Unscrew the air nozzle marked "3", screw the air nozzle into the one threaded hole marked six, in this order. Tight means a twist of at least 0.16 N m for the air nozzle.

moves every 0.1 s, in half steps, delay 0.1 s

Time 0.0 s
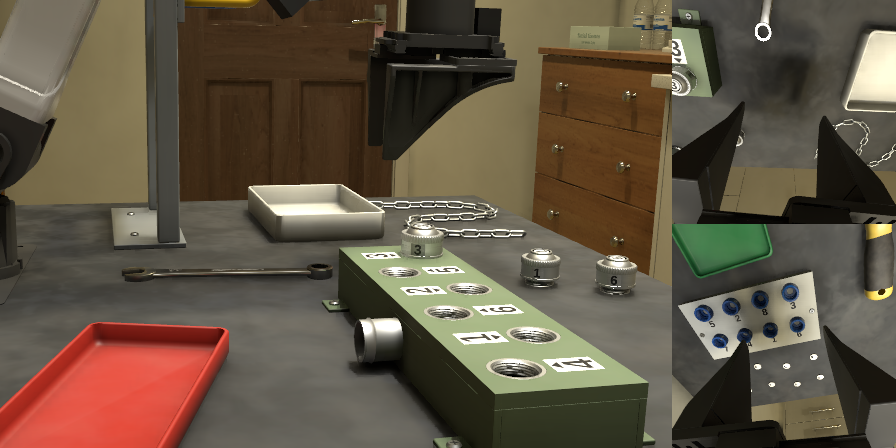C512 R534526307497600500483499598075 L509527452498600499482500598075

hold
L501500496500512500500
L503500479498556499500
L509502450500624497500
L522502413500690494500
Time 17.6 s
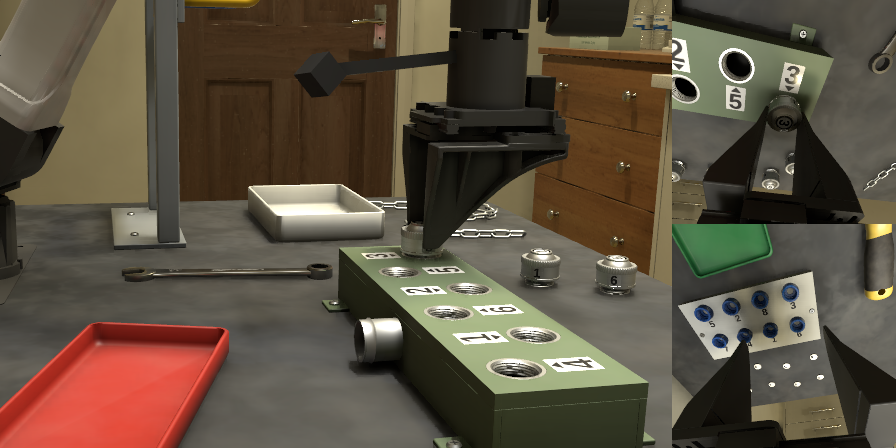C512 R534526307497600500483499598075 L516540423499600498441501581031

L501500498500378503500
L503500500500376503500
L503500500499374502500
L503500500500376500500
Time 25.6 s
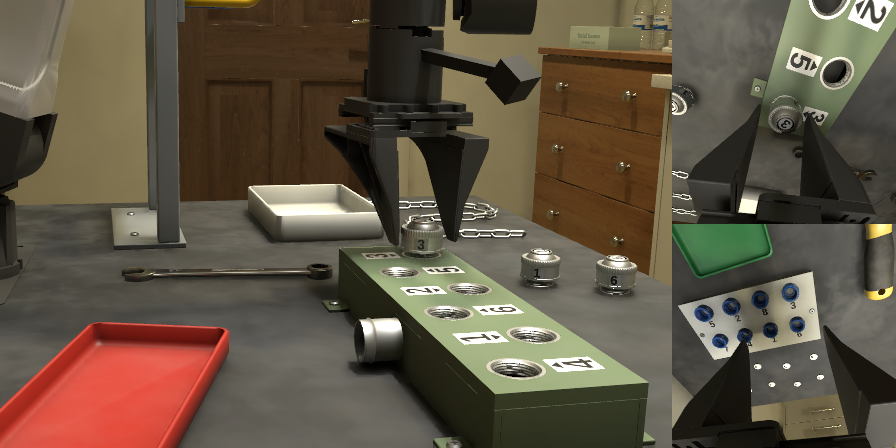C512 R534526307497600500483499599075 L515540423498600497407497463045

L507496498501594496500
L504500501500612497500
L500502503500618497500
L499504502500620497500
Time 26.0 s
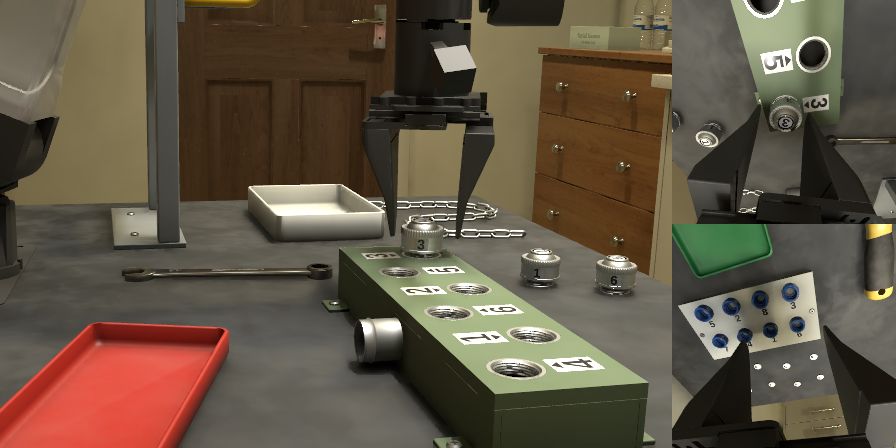C512 R534526307497600500483499598075 L516539422499600497404500528045

L498504499500622497500
L498504496500622497500
L500504497500622497500
L498504499501622498500
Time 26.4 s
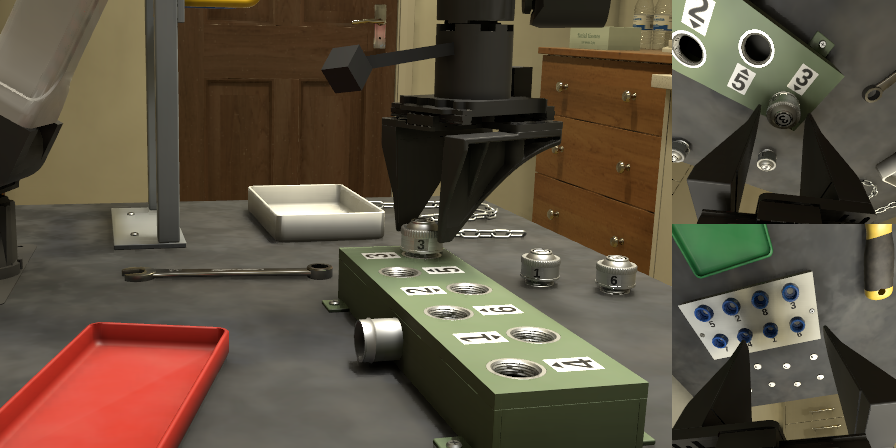C512 R534526307497600500483499599075 L515539422500600497455503589045

L498504499501624498500
L498504499498622499500
L500504500498622499500
L499506502500622497500
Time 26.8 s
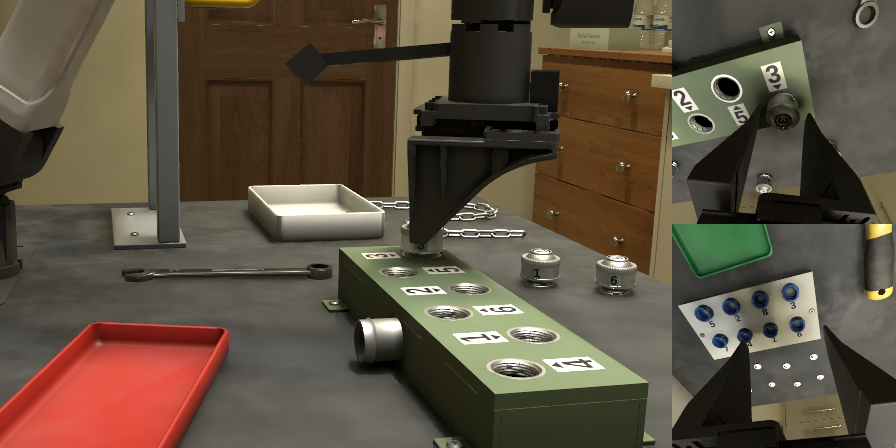C512 R534526307497600500483499599075 L515539422499600497536503593045

L494504500500622497500
L493498502500622497500
L499492502497622495500
L502492501497622495500
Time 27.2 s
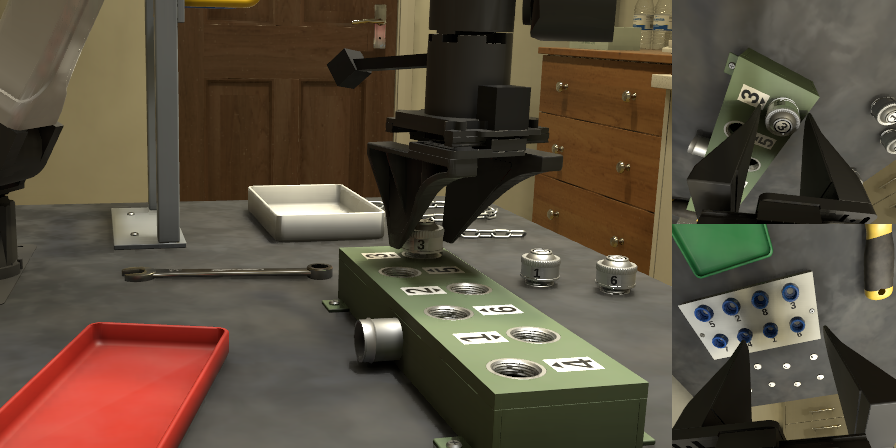C512 R534526307497600500483499599075 L514541423497600498593503536045

L502494501497622495500
L500496500498614496500
L498496499498600496500
L500494497498574496500
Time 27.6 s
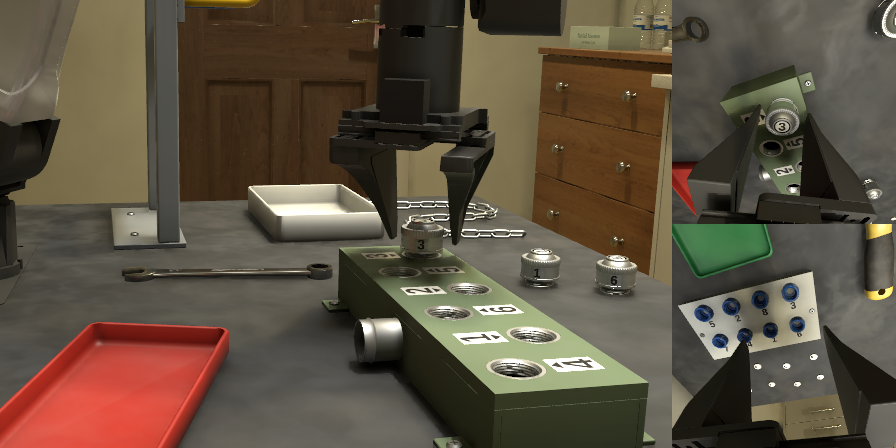C512 R534526307497600500483499599075 L515540424497600497588501452045

L500494497498540496500
hold
hold
L499496502501502498482
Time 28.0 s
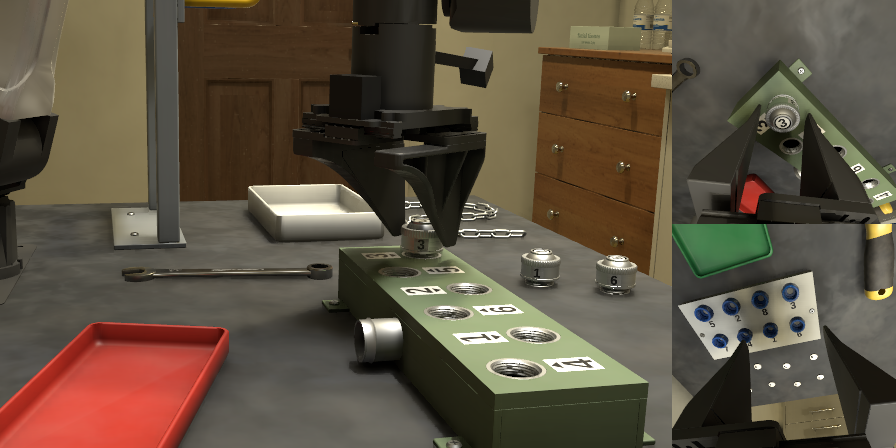C512 R534526307497600500483499599075 L515540423498600497578500438045

hold
L502496501500500497500
L502496501500500497492
hold
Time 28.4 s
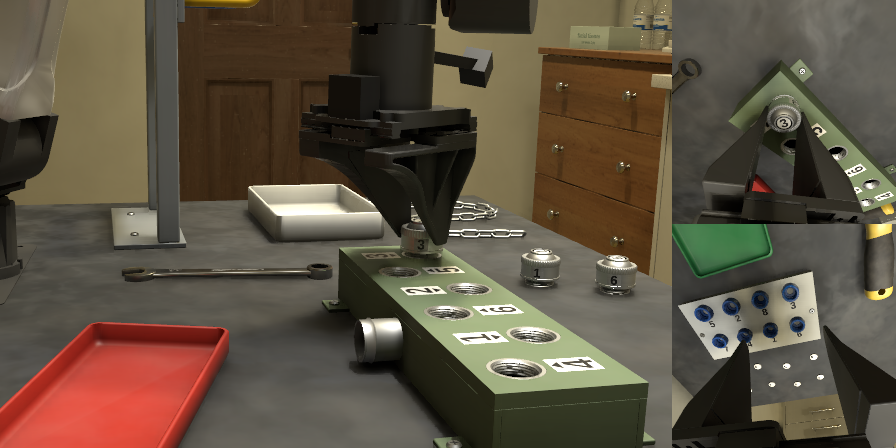C512 R534526307497600500483499599075 L515540423497600498578501438031

hold
L500496500500490497504
L502498501501466498500
L502500501500434500500
L502502501502402501500
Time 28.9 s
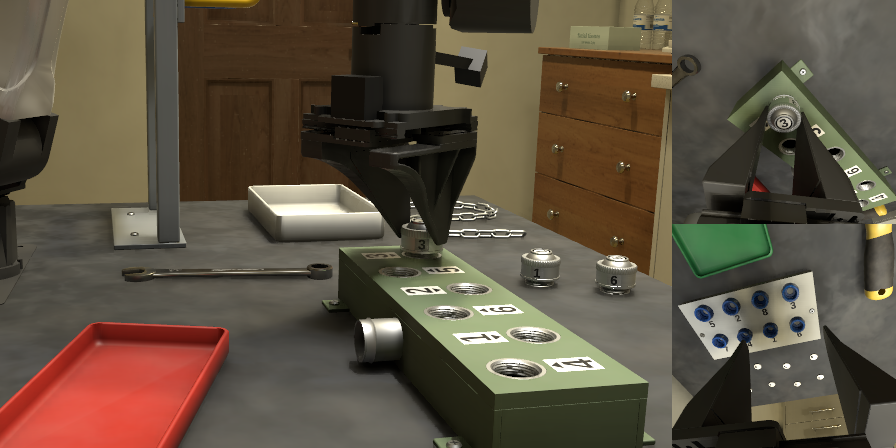C512 R534526307497600500483499598075 L514540423498600497589500455031

L500502500503384503500
L501500498503378503500
L501500496502376504500
L503500497502374504500
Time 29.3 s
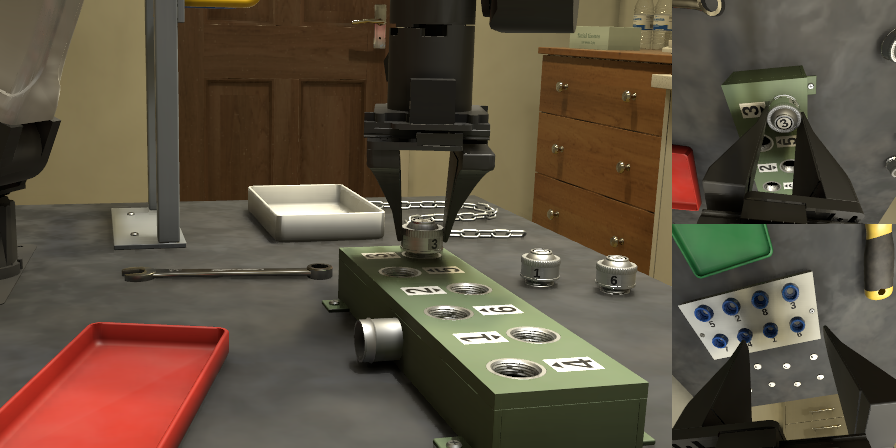C512 R534526307497600500483499599075 L514540423499600497595502532031

L503500497502376504500
L503500497500376503500
L504500495500376503500
L504500498502376504500
